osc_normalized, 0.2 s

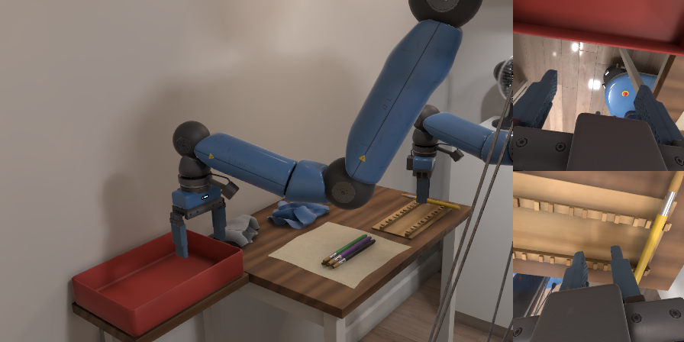R 385 -293 62, 0 1 -100, 38 -93 -1, 30. L 504 409 156, 0 0 -100, 0 -100 0, 94. Base. Camera -393 1121 702, 67 -66 -33, -71 -70 -5

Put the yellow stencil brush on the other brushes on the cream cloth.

[-0.016, -0.187, -0.025, -0.011, 0.002, -0.208, 0.36, 0.000, 0.000, 0.000, 0.000, 0.000, 0.000, -1.00, 0.000, 0.000, 0.000]
